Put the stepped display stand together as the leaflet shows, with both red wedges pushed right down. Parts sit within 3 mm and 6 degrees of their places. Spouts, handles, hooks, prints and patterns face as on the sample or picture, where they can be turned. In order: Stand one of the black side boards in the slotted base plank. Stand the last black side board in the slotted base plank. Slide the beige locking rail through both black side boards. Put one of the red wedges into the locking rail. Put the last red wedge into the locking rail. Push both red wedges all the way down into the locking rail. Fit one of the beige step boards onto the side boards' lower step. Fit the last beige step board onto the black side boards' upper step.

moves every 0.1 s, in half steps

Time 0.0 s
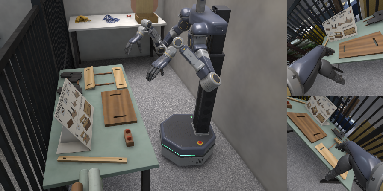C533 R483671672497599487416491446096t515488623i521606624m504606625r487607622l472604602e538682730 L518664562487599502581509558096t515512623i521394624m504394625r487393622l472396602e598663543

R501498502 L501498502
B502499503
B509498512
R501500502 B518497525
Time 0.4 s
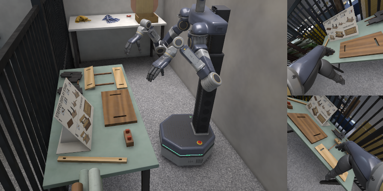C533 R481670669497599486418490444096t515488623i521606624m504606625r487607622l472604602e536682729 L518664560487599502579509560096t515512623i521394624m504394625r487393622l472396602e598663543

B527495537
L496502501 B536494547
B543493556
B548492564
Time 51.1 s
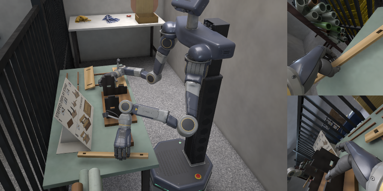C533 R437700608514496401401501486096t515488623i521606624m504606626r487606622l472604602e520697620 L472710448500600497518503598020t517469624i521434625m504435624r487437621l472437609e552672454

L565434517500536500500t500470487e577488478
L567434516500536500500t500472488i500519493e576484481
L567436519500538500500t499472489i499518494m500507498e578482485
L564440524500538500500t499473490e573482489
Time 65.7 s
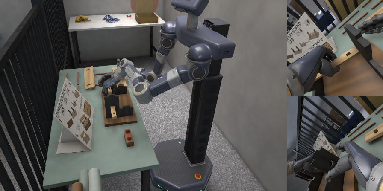C533 R437700608514496401401501486096t515488623i521606624m504606626r487606622l472604602e520697620 L445703572500600499598501519020t515470624i520435625m504434625r488434622l472437610e499658504

L501496510500500500500t502473490l501500500
L501496510
L501498510
L499498508501500502500
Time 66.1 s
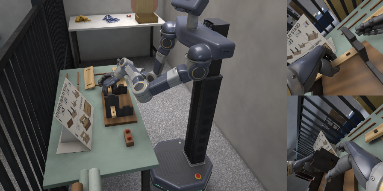C533 R437700608514496401401501486096t515488623i521606624m504606626r487606622l472604602e520697620 L444703575500600499598500519020t515470624i520435625m504434625r488434622l473436610e499658506

L499498508
L501498507t503474490i500515495l499501499
L501498504
hold
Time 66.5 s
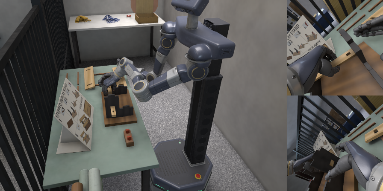C533 R437700608514496401401501486096t515488623i521606624m504606626r487606622l472604602e520697620 L444703576499600499598501519020t515470624i521435625m504434625r488434622l472437609e498657507

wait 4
L503498497
hold
hold
Lt502474490l501501500
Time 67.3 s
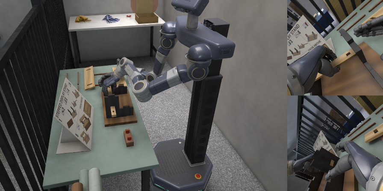C533 R437700608514496401401501486096t515488623i521606624m504606626r487606622l472604602e520697620 L444703576499600499598501519020t515470624i521435625m504434625r488434622l472437609e498657507

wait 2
L501498504
L501498510
L499498517
L497498524
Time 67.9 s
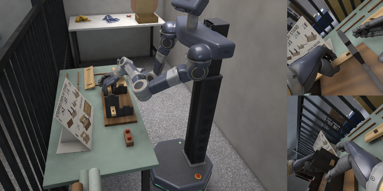C533 R437700608514496401401501486096t515488623i521606624m504606626r487606622l472604602e520697620 L443703578499600499598501519020t515470624i521435625m504434625r488434622l472438609e498657510

L497498530
L498498528
L498498525
L499498520e497488521
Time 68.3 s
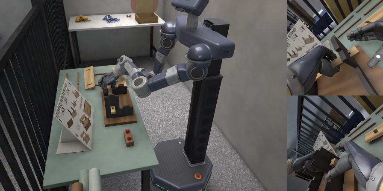C533 R437700608514496401401501486096t515488623i521606624m504606626r487606622l472604602e520697620 L442703584500600499598501519020t515470624i521435625m504434625r488434622l472438609e498656516

L499498514
hold
L502498499
L503498495
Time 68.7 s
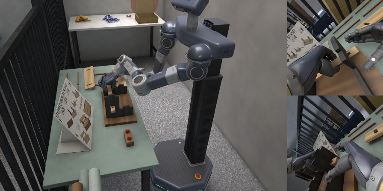C533 R437700608514496401401501486096t515488623i521606624m504606626r487606622l472604602e520697620 L442703586499600499598501519020t515470624i521435625m504434625r488434622l472438609e497654518

L505498490
hold
hold
hold
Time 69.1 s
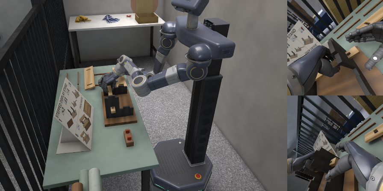C533 R437700608514496401401501486096t515488623i521606624m504606626r487606622l472604602e520697620 L442703585499600499598501519020t515470624i521435625m504434625r488434622l472438609e497655517

Lr500505499l499500500
L503498497
hold
Rm500499500
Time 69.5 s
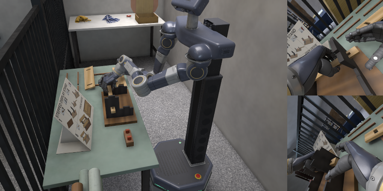C533 R437700608514496401401501486096t515488623i521606624m504606626r487606622l472604602e520697620 L442703585499600499598501519020t515470624i521435625m504434625r487434622l471437609e497655516

Ri498500500m500481498r500491502l500498501
Ri496500500m501451482r501459495l502476507
Ri495500500m502445462r502436467l506446496
Rm502459456r503446448l508438468
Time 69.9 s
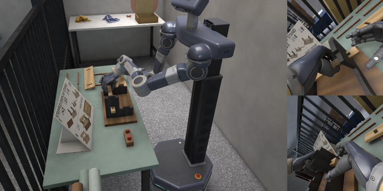C533 R437700608514496401401501486080t515488623i517606624m504560609r488565615l474578609e520697620 L442703585499600499598501519020t515470624i521435625m504434625r487434622l471437609e497655516

Rm502484469r502474455l505460455
Rr501496477l501487463 L502498499
Rm500499494l500501483
Rm500500496r500500498l500501494
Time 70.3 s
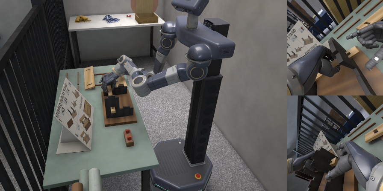C533 R437700608514496401401501486071t515488623i516604624m506544578r490539570l478538563e520697620 L442703585499600499598501519020t515470624i521435625m504434625r487435622l471437609e497655517

Rr500501496l501501497
Rm500500498
hold
hold
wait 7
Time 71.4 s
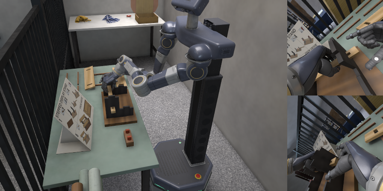C533 R437700608514496401401501486071t515488623i516604624m506543574r490540566l479539560e520697620 L442703585499600499598501519020t515470624i521435625m504434625r487435622l471437609e497655517

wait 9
R504496499t500503501i500499500 Lt502475490i499514495l501500500
R507484499501500502500t500513501i500491501 Lt501488497i500507498m500504499r500503499
R513468502504500502500t500516501i500488501 L503496497t500501500i500499500m500499500r500499500l499500500
R522444504510498502500 Lt500502500i500498500m500498500r500498500l499498500
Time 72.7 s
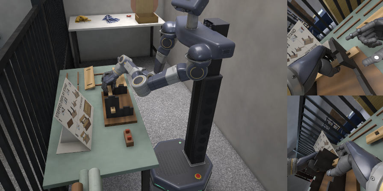C533 R439695609514498401401501486051t515501625i516592627m506543574r490540566l479539560e521697620 L442703585499600499598501519023t515472624i521434625m504433625r487434622l472437609e497655516

R531424505514498504500t499511500i499496498 L502494499t500502500i500497500m500497500r500497500l499497500
R536408505517498504500t499513500i499494499e509504508 L503488500t500503500i500496500m500496500r500496500l500495500
R539400505518498503500t500514500i500490500 L503478497t500510500i500492500m500492500r500491500l500488500
R541400504518498503500t500511500i500488500 L507464486t500510500r500491500l500487500
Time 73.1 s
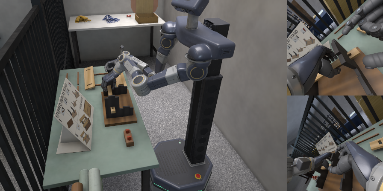C533 R446676610515512402401500485033t515516624i515583626m506543574r490540566l479539560e523698621 L442699585499600499598501519036t515478624i521427625m504427625r487427622l471428609e497654516

R540408494518498503500t500502500i500489500 L509452474501502502500i500495500m500495500l501490500
R539426471518498505500t500501500i500495500 L515444453500504503500t500503500r500498499e495486449
R539446447518498505500t500501500i500495500 L520440435500504506500e498486430
R539470423518498503500t500503500 L524440421501506507500e504492419
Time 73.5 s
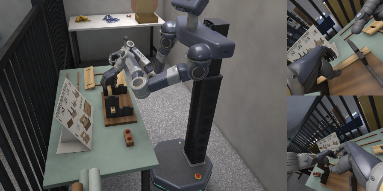C533 R454662603515526405401500484026t515518624i515575626m506543574r490540566l479539560e522697621 L445687574496600500599504516044t515483624i521424625m504424625r487423621l472421609e496651506

R539486408518498503500i500495499 L527440413500506506500e510494414
R539494399518498505500t501511498i501488498m500500498r500500497l500500498 L527440410500506506500e516494415
R538496398518498505500t500501500i500501500m500501500r500500499l500499500 L527440410500506506500e521490415
R537496396520498504500t500499500i499503500m500500501l500500501 L526440411500506506500
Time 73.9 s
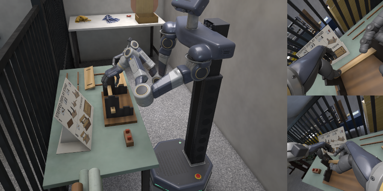C533 R462662581515540410401499483018t515524624i516569625m506544573r490540565l479539559e530700616 L450674554491600500599509512044t515483624i521424625m504424625r487423621l472421609e500650487

R537496396518498503500i499506501r500500501l500500501 L526440411501506507500
R538496398517498504500r500500501 L527442410501506507500
R540496396518498505500 L527446410501506507500e546492422
R540496396520500504500 L529456408501508510500e561500418
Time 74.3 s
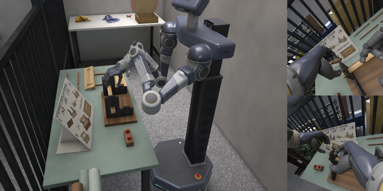C533 R470662558516553417402499481023t515521624i515573626m506543575r490540566l479539560e533700614 L456662535485599502599515507044t515483624i521424625m504424625r487423621l472421609e508649469

R538496398520500504500 L529468403499512514500e582516415
R534498399520498504500 L531484399500516518500e613536414
R531504401520498504500 L532494397501518520500
R525520407520500504500 L533500394503518521500
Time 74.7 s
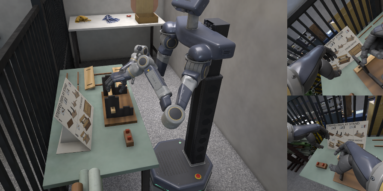C533 R477663537515565426402499480023t515521624i515573626m506543575r490540566l479539560e524698611 L462659513471596505596529495044t515483624i521424625m504424625r487423621l472421609e532656452

R517536413517500504500 L534502393501518523500
R507554420517500504500 L534500393500520524500e667560497
R501568425520500504500 L532500397500520524500e654548515
R496574429520498504500 L529500403501516523500e623538528
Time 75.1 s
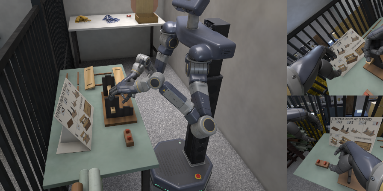C533 R478676519513576436402500479023t515521624i515573626m506543575r490540566l479539560e520697606 L468659490456589512587546482044t515483624i521424625m504424625r487423621l472421609e567669450

R495578430520498504500 L524500412501514520500
R495578430518500503500 L518500436500512516500
R495576430517500504500 L514500461499508508500
R494570436517500504500 L507498483
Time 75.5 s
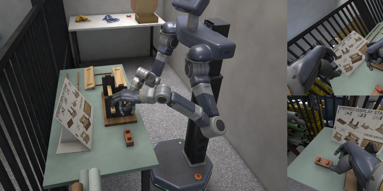C533 R477691505512583446402500478023t515521624i515573626m506543575r490540566l479539560e516695600 L471659478448584516581554477044t515483624i521424625m504424625r487423621l472421609e581674456

R497562444514498504500 L503498497498500501500
R497546460510500502500
R497528476507500502500 L501500504500500500500
R501512489
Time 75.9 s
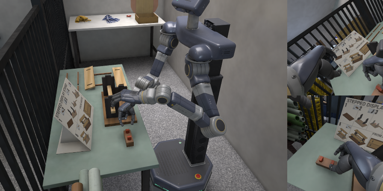C533 R476702495511588454403500477023t515521624i515573626m506543575r490540566l479539560e513692595 L471659477448584516581554477044t515483624i521424625m504424625r487423621l472421609e581675456

hold
L503498503
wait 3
L501498504
L501500507
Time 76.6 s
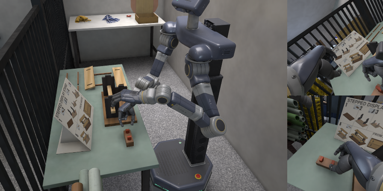C533 R477703495511588454403500477023t515521624i515573626m506543575r490540566l479539560e513692595 L471659477448584516581554477044t515483624i521424625m504424625r487423621l472421609e581675456

hold
hold
hold
R500506503
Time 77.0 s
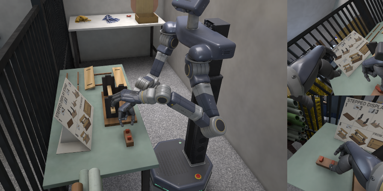C533 R477703495511588454403500477023t515521624i515573626m506543575r490540566l479539560e513692595 L471659478448584516581554477044t515483624i521424625m504424625r487423621l472421609e581675456

R500516503
R501528504502500499500
R501534504
R500534503
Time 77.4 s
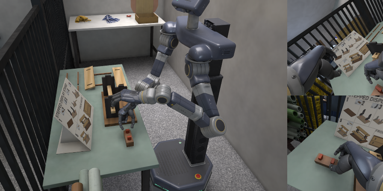C533 R476709495511588454403501477023t515521624i515573626m506543575r490540566l479539560e515693596 L471659478448584516581554477044t515483624i521424625m504424625r487423621l472421609e581675456

R500530503500502500500
R501520502
R503510503
R503504503
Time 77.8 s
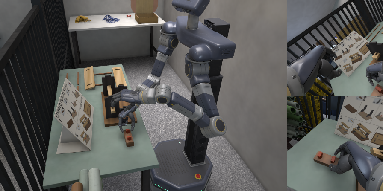C533 R476713495511588454402501478023t515521624i515573626m506543575r490540566l479539560e516694597 L471659478448584516581554477044t515483624i521424625m504424625r487423621l472421609e581675456

hold
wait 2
Lt500503501i499495501m500504498r500501500
Lt500512502i498486502m501519487r501513496l501506500
Lt500522501i496477500m501528471r502532476l505527491
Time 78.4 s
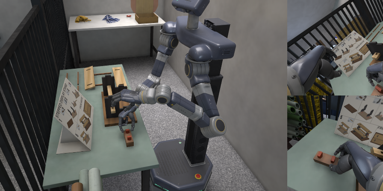C533 R476713495511588454402501478023t515521624i515573626m506543575r490540566l479539560e517694597 L471659478448584516581554477046t515485625i521421626m504426624r487424621l472421609e581675456

Lt500525498i495476497m502527458r503535456l507540470
Lt500518497m501514464r503521453l505532456
Lr502506469l502513462
Lm501501492r500500487l500500479
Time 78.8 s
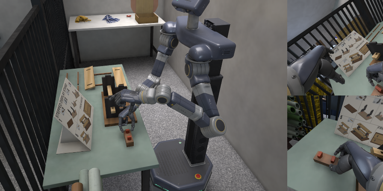C533 R476713495511588454402501478023t515521624i515573626m506543575r490540566l479539560e516694597 L471659478448584516581554477070t515511623i515395624m506456577r490460570l479463567e581675456

Lm500500497r500499496l500499495
Lr500500498l501499497
hold
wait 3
Rt500505500i500494500 Lt500495502i500511502
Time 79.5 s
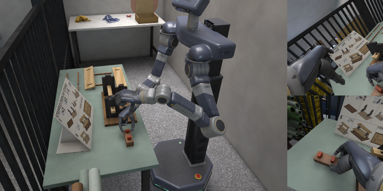C533 R476713495511588454402501478023t515521624i515573626m506543575r490540566l479539560e516694597 L471659478448584516581554477072t515512623i515395624m506456574r491460566l479461559e581675456

Rt500509500i500490500 Lt500488502i500518502
Rt501513498i501488498m500500498r500500499l500500499 Lt500488501
Rt500502500i500496500m500501500r500501500l501500500 Lt500488500i500511500
Rt500502500i500496500r500500501 Lt500493500i500511500
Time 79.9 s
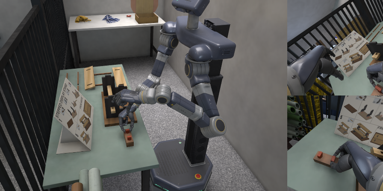C533 R476713495511588454402501478011t515529624i515565625m506544574r490540566l479539559e516694597 L471659478448584516581554477047t515498627i515414626m506456574r491460566l479461559e581675456

Rt501511497i502486496m500500499r500500499l500500499 Li500511500
Rt503529489i505470487m500500497r500500497l500500498 Lt500498498i500511500
Rt505539481i508463479l500500497 Lt500492499i500505499
Rt504535483i506467482m500500497r500500497 Lt500490500i500504500
